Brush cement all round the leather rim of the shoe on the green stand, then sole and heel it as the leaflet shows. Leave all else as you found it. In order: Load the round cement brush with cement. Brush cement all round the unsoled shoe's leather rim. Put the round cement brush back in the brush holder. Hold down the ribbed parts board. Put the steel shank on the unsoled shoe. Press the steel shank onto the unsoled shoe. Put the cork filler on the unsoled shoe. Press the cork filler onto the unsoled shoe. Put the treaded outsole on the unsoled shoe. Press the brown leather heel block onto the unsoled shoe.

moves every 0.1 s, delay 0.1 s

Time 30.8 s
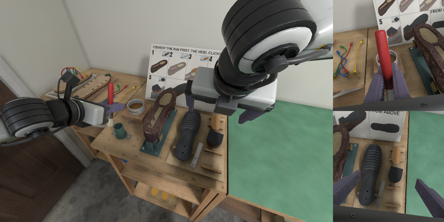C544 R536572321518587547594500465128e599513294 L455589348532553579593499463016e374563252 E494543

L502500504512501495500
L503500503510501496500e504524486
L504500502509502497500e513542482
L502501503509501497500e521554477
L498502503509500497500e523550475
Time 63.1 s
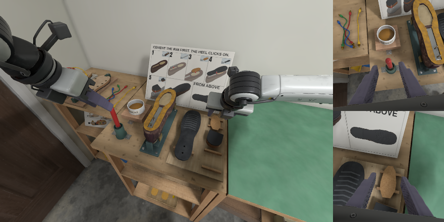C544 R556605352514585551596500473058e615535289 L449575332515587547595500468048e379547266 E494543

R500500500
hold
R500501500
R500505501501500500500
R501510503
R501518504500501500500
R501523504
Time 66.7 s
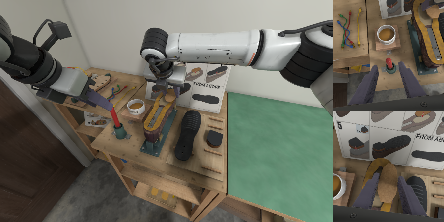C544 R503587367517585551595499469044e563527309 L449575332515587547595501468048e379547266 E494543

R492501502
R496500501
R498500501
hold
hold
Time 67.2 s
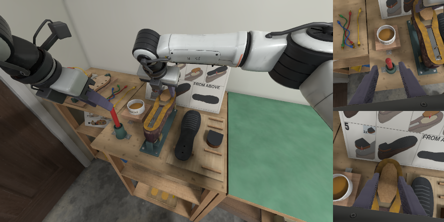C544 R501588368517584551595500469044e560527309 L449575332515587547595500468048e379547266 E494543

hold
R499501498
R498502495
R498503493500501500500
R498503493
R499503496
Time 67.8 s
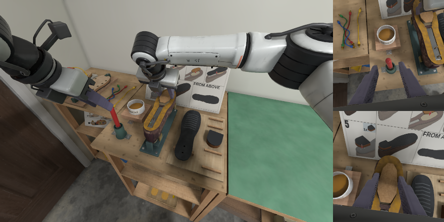C544 R500589365517584551595500469044e560528309 L449575332515587547595500468048e379547266 E494543

R500503499500500500515
R500502500
hold
hold
hold
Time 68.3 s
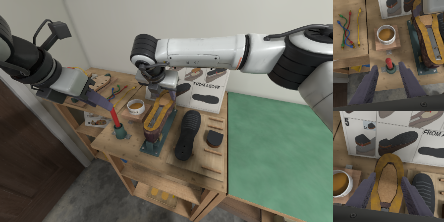C544 R500589365517584551595500469059e560528309 L449575332515587547595500468048e379547266 E494543

hold
R500495500
R500489498500500500517
R499483489
R498482478499500501500
R496486466498500501500e505485496
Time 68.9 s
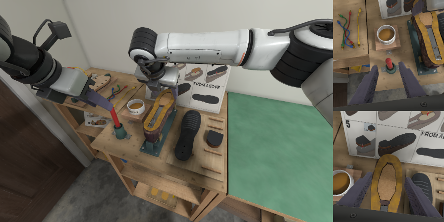C544 R499584361517584551595500469076e561524308 L449575332515587547595500468048e379547266 E494543

R495492458498500500500e502489497
R496495461498500500500e501493498
R497497469
R498498479498500500500
R499499487
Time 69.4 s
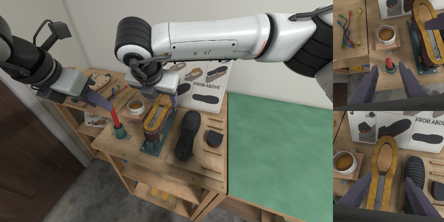C544 R498580344515586549595501469076e562520307 L449575332515587547595500468048e379547266 E494543

R499499493
R499500496
R500500498
R500500499
hold
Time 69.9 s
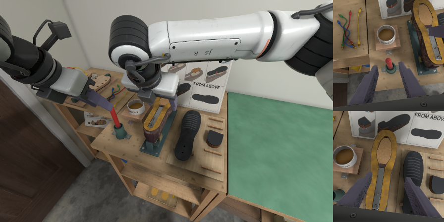C544 R497580339516586548595500469076e562520307 L449575332515587547595500468048e379547266 E494543

hold
R505501497
R513503492
R524505485
R533509479501501500500
R536519477
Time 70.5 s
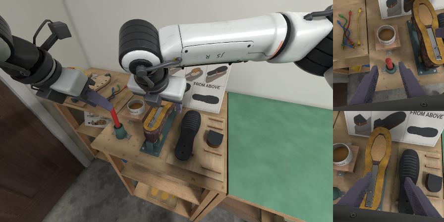C544 R505582335516586548595500469076e571520307 L449575332515587547595500468048e379547266 E494543

R534529478
R526537484501501499500
R516539490
R507530495
R503519498
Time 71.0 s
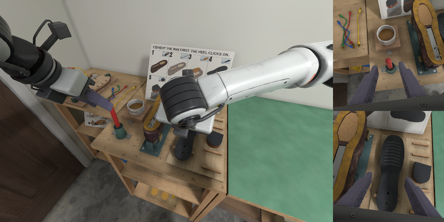C544 R519599326517585550595500468076e580529307 L449575332515587547595500468048e379547266 E494543

R501509499
R500503500
hold
hold
R500505501
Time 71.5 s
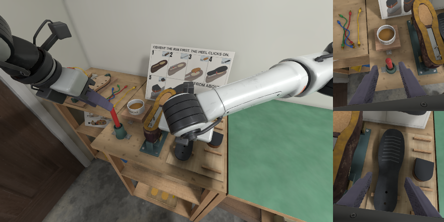C544 R519602326517585550595500468076e580531307 L449575332515587547595500468048e379547266 E494543

R501511503e498501500
R502519504e499507501
R502523505
R501521503
R500515501
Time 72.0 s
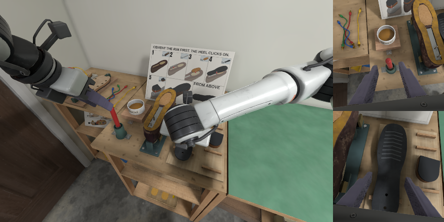C544 R520611327517585550595500468076e580534308 L449575332515587547595500468048e379547266 E494543

R500507499
hold
hold
R500500500500499500479
hold
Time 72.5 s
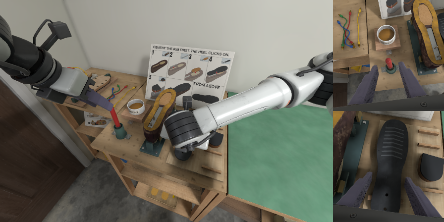C544 R520614327517585550595500468076e580536308 L449575332515587547595500468048e379547266 E494543

hold
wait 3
R500500500500500500494
hold
hold
R500494501
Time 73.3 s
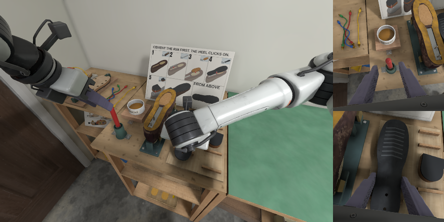C544 R520614327516585550595500469059e580536308 L449575332515587547595500468048e379547266 E494543

R501486502
R501475504
R502465507
R503457510e508475493
R504453512e508472491
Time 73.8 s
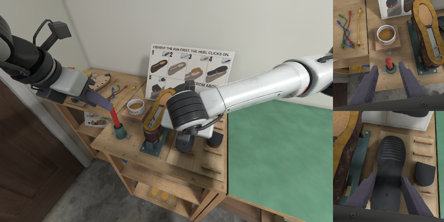C544 R521599330516585550595500469059e583528306 L449575332515587547595500468048e379547266 E494543

R502451512e506476492
R500451511e503477492
R498451509e499478493
R494453508e495480494
R486462509501499500500e485479496
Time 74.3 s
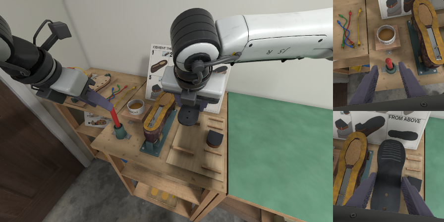C544 R520572336516585549595500469059e584515302 L449575332515587547595500468048e379547266 E494543

R476474511e475476496
R464486513e463482500
R456495514
R456504512501500500500
R461512509
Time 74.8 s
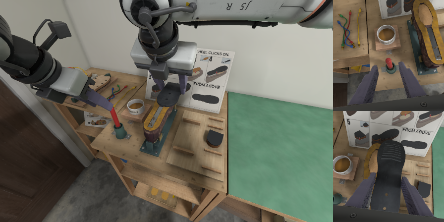C544 R503564342516585549595500469059e569508302 L449575332515587547595501468048e379547266 E494543

R473524503
R484533497
R492533494
R497528494
R499520496
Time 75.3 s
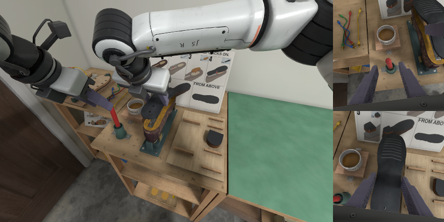C544 R492580341516585550595500469059e556516305 L449575332515587547595500468048e379547266 E494543

R499513497
R499507498
R500504499
hold
hold
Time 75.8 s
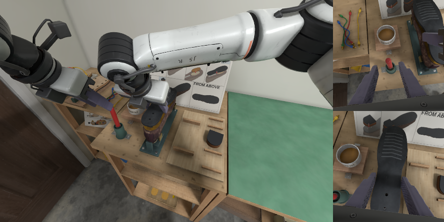C544 R492584340516585550595500469059e555517306 L449575332515587547595500468048e379547266 E494543

hold
R500502500
R501504501500499500500
R501505501
R500504500
R499504499
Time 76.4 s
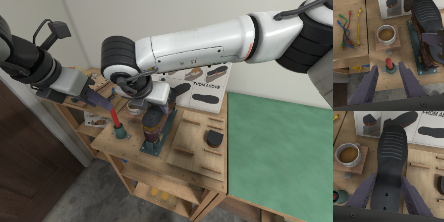C544 R492586341515585550595500470059e556518306 L449575332515587547595500468048e379547266 E494543

R500503500
R500501500
R500500500
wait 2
R500503500
R500506500
